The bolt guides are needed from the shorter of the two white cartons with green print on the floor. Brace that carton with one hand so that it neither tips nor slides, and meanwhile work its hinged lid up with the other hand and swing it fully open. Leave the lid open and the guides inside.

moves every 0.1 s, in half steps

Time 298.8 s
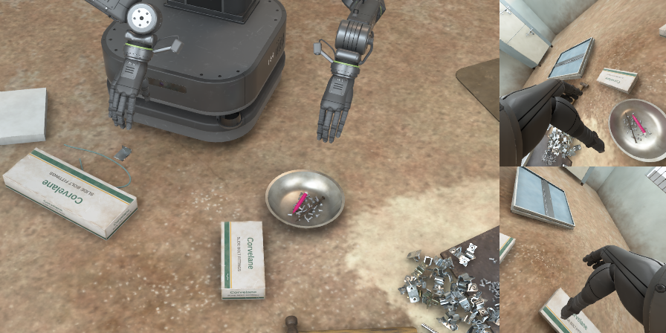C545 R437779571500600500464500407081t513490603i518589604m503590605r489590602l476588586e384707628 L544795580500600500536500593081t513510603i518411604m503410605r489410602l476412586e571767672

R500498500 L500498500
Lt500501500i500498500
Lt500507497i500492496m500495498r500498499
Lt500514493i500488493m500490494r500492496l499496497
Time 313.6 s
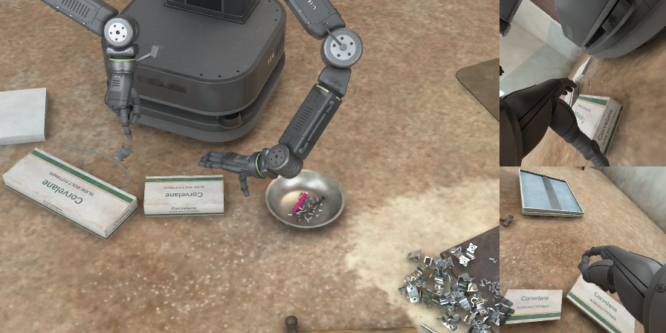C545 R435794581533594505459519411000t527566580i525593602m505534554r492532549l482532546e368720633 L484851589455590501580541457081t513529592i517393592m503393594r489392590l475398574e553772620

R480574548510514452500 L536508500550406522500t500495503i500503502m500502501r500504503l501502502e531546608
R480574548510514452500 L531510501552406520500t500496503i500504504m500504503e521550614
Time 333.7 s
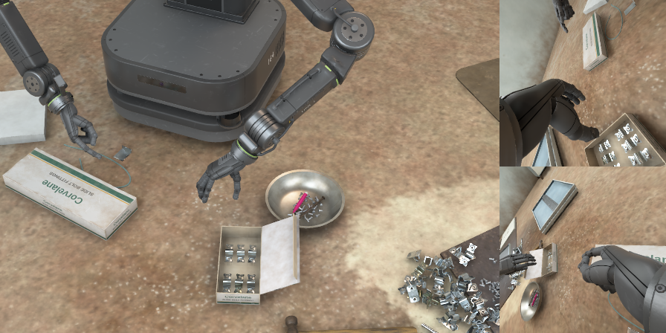C545 R411819594595530495478557420000t527566580i524592602m505534554r492532549l482532546e343741657 L483830556500595469600500499056t513494604i518426605m503425605r489424602l477425592e557758612

hold
hold
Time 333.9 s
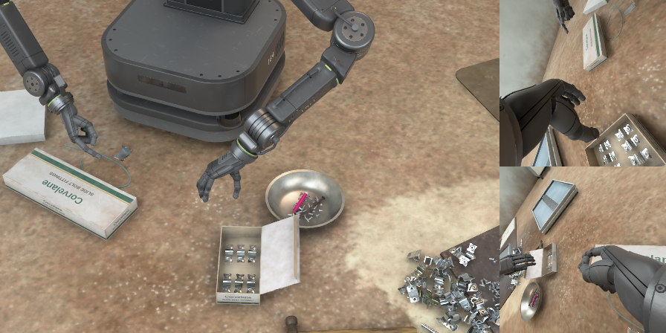C545 R411819594595530495478557420000t527566580i524592602m505534554r492532549l482532546e343741657 L483830556500595469600500499055t513494604i518427605m503426605r489426602l477425592e557758613

hold
L500498500
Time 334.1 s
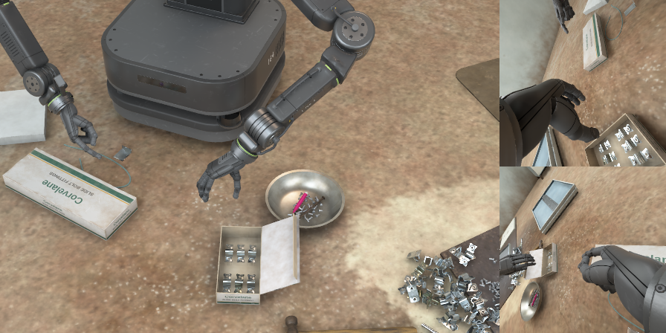C545 R411819594595530495478557420000t527566580i524592602m505534554r492532549l482532546e343741657 L483830556500595469600500499055t513494604i518427605m503427605r489427602l477425592e557758613

hold
hold
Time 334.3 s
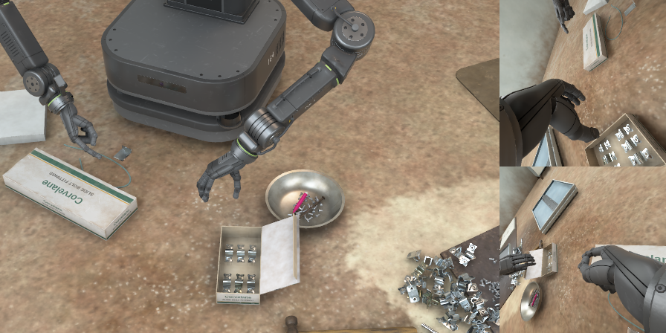C545 R411819594595530495478556420000t527566580i524592602m505534554r492532549l482532546e343741657 L483830556500595469600500499055t513494604i518427605m503427605r489427602l477425592e557758613

hold
hold
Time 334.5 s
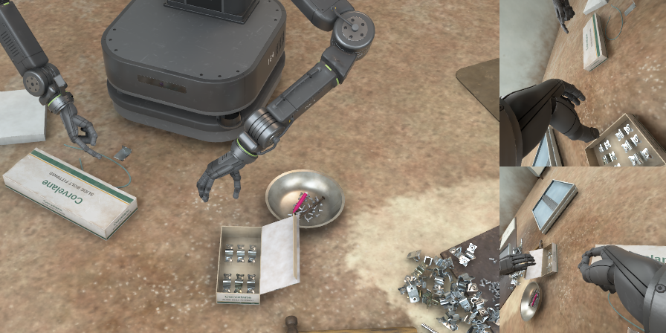C545 R411819594595530495478557420000t527566580i524592602m505534554r492532549l482532546e343741657 L483830556500595469600500499055t513494604i518427605m503427605r489427602l477425592e557758613

done
